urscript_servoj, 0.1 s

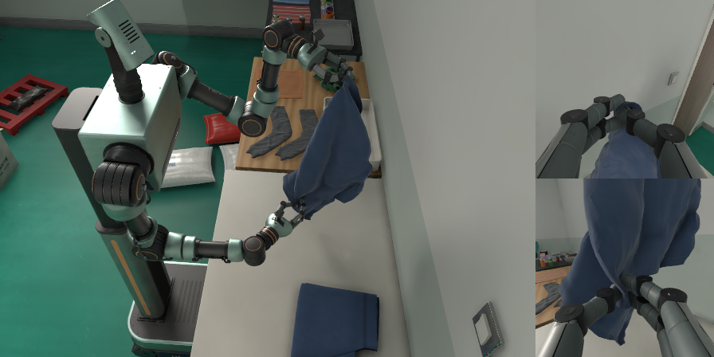R joints -6 -8 100 79 -56 4, 523 -3 273, 57 82 0, 82 -57 0, 0, tips 0 -8 146, 12 3 147, -12 4 148. L joints 55 -3 117 31 -96 84, 616 96 700, 81 -56 -20, -57 -82 0, 0, tips 0 -2 144, 12 -8 149, -12 -8 142. Torso joints 832. Base. Camera 462 -852 1336, -4 67 -74, 100 7 1
servoj([-0.0966, -0.1441, 1.7366, 1.3855, -0.9835, 0.0751]) # right
rq_move(255) # right
set_thumb([0.000, -0.008, 0.146]) # right
set_index([0.012, 0.003, 0.147]) # right
set_middle([-0.012, 0.004, 0.148]) # right
servoj([0.9574, -0.0548, 2.0421, 0.5422, -1.6691, 1.4687]) # left
rq_move(255) # left
set_thumb([0.000, -0.002, 0.144]) # left
set_index([0.012, -0.008, 0.149]) # left
set_middle([-0.012, -0.008, 0.142]) # left
set_torso([0.832])
set_base([0.000, 0.000, 0.0000])

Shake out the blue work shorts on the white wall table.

servoj([-0.0966, -0.1431, 1.7408, 1.3794, -0.9844, 0.0801]) # right
set_thumb([0.000, 0.023, 0.126]) # right
set_index([0.012, -0.021, 0.132]) # right
set_middle([-0.012, -0.024, 0.131]) # right
servoj([0.9574, -0.0550, 2.0436, 0.5418, -1.6683, 1.4703]) # left
set_thumb([0.000, -0.027, 0.125]) # left
set_index([0.012, 0.024, 0.131]) # left
set_middle([-0.012, -0.001, 0.139]) # left
set_base([0.000, 0.000, -0.0001])
